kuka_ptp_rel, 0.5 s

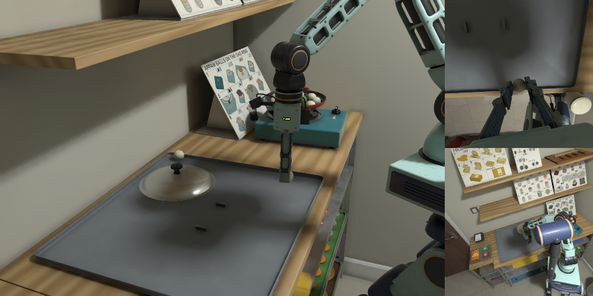R joints -20 26 50 111 -25 54 40, 243 385 120, 0 0 -100, 67 -74 0, 33. Torso joints 352. Base. Camera -445 1084 595, 74 -55 -39, -60 -80 -2

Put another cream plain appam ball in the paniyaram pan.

PTP_REL {A1 18.06, A2 -8.04, A3 0.69, A4 2.74, A5 7.78, A6 1.76, A7 -7.14}
GRIP(32.5)
